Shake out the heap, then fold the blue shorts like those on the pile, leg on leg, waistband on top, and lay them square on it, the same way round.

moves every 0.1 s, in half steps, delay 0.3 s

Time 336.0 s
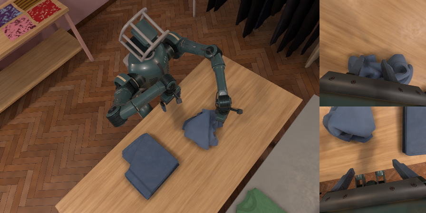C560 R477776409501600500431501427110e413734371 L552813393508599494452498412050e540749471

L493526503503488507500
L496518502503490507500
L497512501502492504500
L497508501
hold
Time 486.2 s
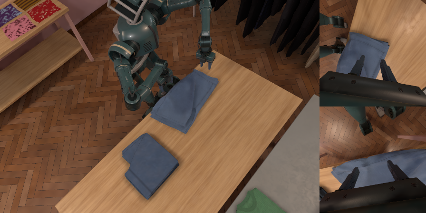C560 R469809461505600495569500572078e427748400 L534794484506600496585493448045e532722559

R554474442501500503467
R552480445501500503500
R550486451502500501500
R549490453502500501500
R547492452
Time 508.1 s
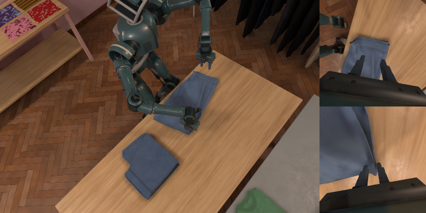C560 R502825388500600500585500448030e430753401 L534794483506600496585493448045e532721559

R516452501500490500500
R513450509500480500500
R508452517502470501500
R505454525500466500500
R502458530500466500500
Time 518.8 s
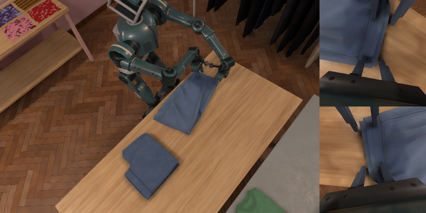C560 R528828494524596487453500412040e475755441 L553828481475596513547500588040e525754533

L500504500
R500504500500500500495 L500504500500500500495
L499504502
R502506501 L501506503
hold
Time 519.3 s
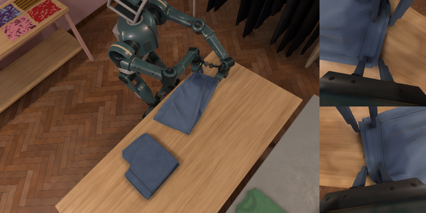C560 R529829494524596487453500412035e476756441 L552829481475596513547500588035e525754533

R500504500500500500495 L502504501503500499495
hold
L501506503
hold
R502506501503500499495 L501506503500500500496
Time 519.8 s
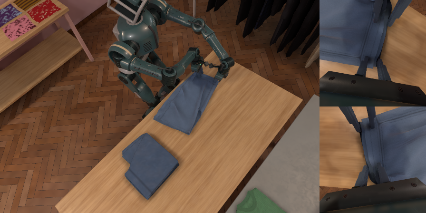C560 R529829494524596486453499412026e476755441 L552829481475596513547500588026e525754533

hold
R502506501502500501495 L501506503502500501495
hold
R499504502500498500495 L502506501501500498495
R499506502
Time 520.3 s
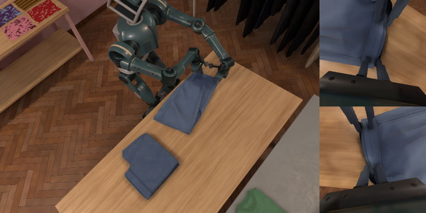C560 R529829494524596487453500412022e476756441 L552829481475596512547501588022e526754534

R501506503500500500496 L501506503502500501496
hold
R502506501503500499496 L498506499500500500497
hold
R499506502
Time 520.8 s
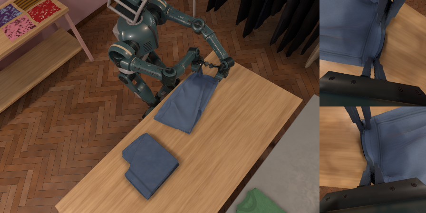C560 R529829494524596486453499412011e476755441 L552829481475596513547500588010e525754533

hold
hold
L500504500
hold
L499506502
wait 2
L500506500
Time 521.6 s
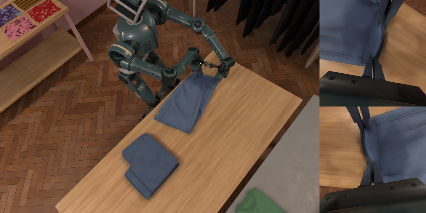C560 R529829494525596487453500412008e476755441 L552829481476596513547500588006e525754533

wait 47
R500500500 L498500499
R499492497499500502500 L497492498
R497482493 L496482495499500502500
R497470493499500502500 L495470492496500502500
R495462492496500502500 L497460491496500502495
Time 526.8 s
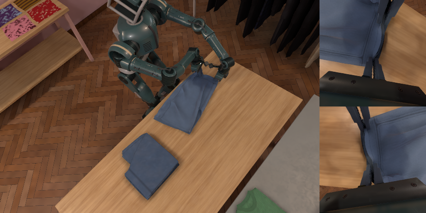C560 R529828494525596487453500412008e475755441 L552828481476596513547500588005e526754534

R495458492496500502500 L497458491
R497460491496500502500 L495460490497500501500
R495466492 L495466492496500502500
R497474493499500502500 L498474496
R498484496499500502500 L498484496
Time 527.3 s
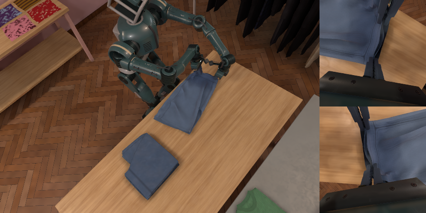C560 R528820492523596484453497412007e475750439 L551820479474596511547503588003e527749535

R499492497 L499492497
hold
hold
hold
hold
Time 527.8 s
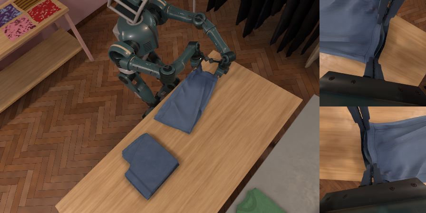C560 R527814490522596483453495412006e475746438 L550814478473596509547504588003e527745535

hold
R501500503
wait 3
R501508503 L502508501
R502518504501500498500 L502516504
R505528508504500498500 L503526507501500498500
R503534509 L505534510502500497500
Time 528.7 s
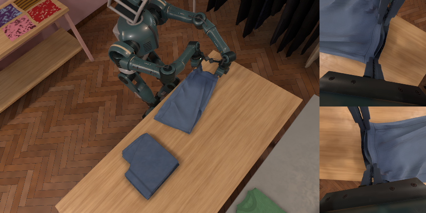C560 R527814491522596483453495412006e475746438 L550814478473596509547504588003e527745535

R503538509504500498500 L507538512504500498500
R505536510 L506538509504500498500
R503528509504500498500 L503530507
R503520507502500497513 L504520505501500498500
R501510503501500498500 L502510504
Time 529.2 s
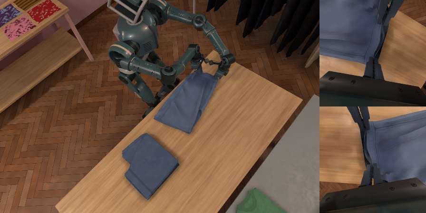C560 R528822492523596485453498412007e475751440 L552821480475596511547502588003e527749535

hold
hold
R500500500500500500518
R500498500
R500494500500500500518
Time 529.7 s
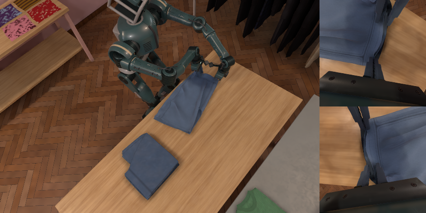C560 R529826494525596487453500412020e476754441 L552826481476596512547501588003e526752535

R497484501
R493476503500500500504
R490468505
R490462505
R492466505
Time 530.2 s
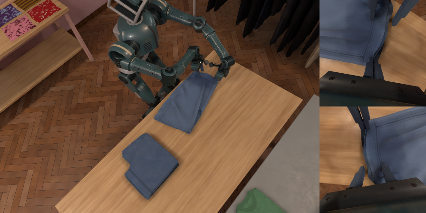C560 R528825494525596487453500412046e475753440 L552826481476596512547501588003e526752535

R495476504
R497488501
hold
R500500500
hold
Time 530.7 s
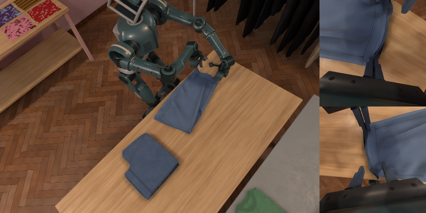C560 R526816495525596487453500412050e475748439 L552826481476596512547501588003e526752535

R500500500500500500496
R503500499
R503500499498500499500 L500500500499500502500
R504502500 L500500500496500502500
R507502500496500500500 L500500500493500503500
R507502500496500500500 L500500500492500505500
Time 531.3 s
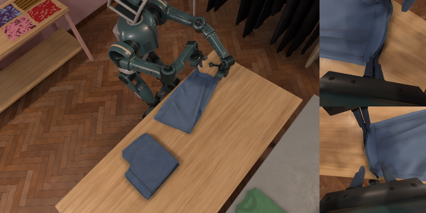C560 R526815495525596487453500412046e475748439 L552826481475596512547501588003e526752535

R507504500497500498500 L502500501492500505500
R507506497497500498500 L502500501492500505500
R506506499496500500500 L500498500494500506500
R506506499494500498500 L500498500494500506500
R506508502495500497500 L500500500492500505500
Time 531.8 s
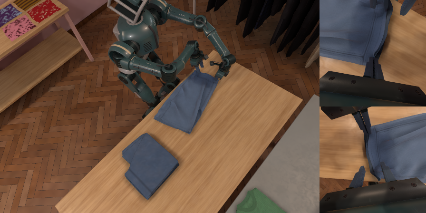C560 R528816495526595484453497412046e476748441 L552826481472596506547508588003e528752538

R506508502497500498500 L500500500492500505500
R503510499496500500500 L500500500492500505500
R504510498496500500500 L500500500492500505500
R503510499495500497500 L498500499492500505500
R503510499495498497500 L498500499492500505500
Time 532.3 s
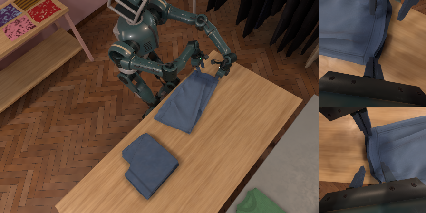C560 R530818495527594479453494412046e477748444 L552826481468595500546516587003e530753540

R502512501 L500498500492500505500
R500516500496500500500 L500500500495500504500
R500522500494500501500 L500500500495500504500
R500524500493500503500
R499524502 L500500500496500502500
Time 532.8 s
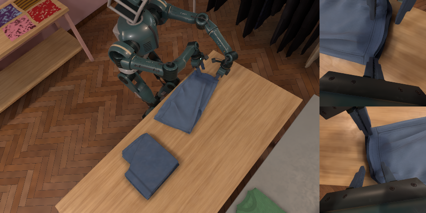C560 R530821495529593476454491412046e478749446 L552826481464593493545524586003e531753544

R497516501498500503500
R496508502500500504500 L500500500497500501500
R495504504503502507500
R492502505505502508500
R491502503503502509500
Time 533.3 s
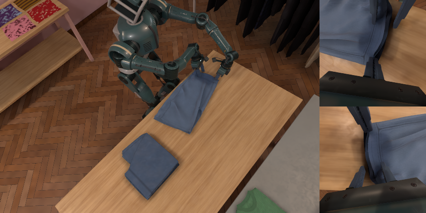C560 R530827495526592472454486412046e479752449 L552826481462592491545527585003e532754545

R490502505502500508500
R488500507503500507500
R490500505504502505500
R493500503502502504500
R495500504
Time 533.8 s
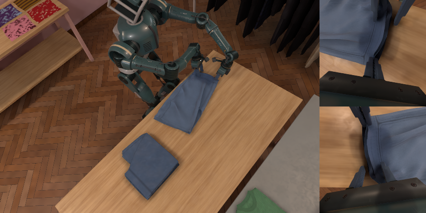C560 R527828496519595474454485412046e479753450 L552826481462592490545528585003e532754545

R498500503502500501500
hold
hold
hold
R500502500
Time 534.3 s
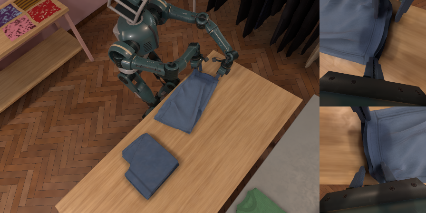C560 R526828497516596476453486413046e479754449 L552826481462592490545528585003e532754545

hold
R501504498
R501504498
R501504498
R501504498
R500504500
R500504500
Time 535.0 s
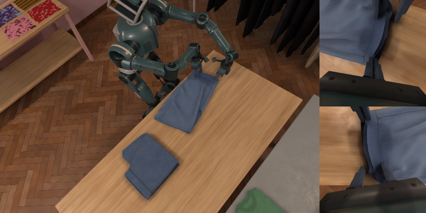C560 R526828497516596476453486413046e479754449 L552826481462592490545528585003e532754545

R501504498500500500496
R501504498
R501506498499500502493
hold
R499504497500500500495
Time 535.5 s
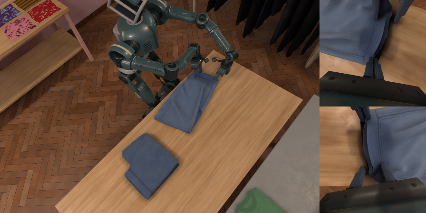C560 R526829497517596476453486413045e479755449 L552826481462592490545528585003e532754545

hold
hold
hold
R498504499499500502496
hold
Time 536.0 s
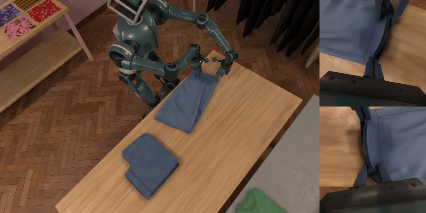C560 R526829497516596476454486412033e479755449 L552826481462592490545528585003e532754545

R500504500500500500500
hold
R500504500500500500495
hold
hold
hold
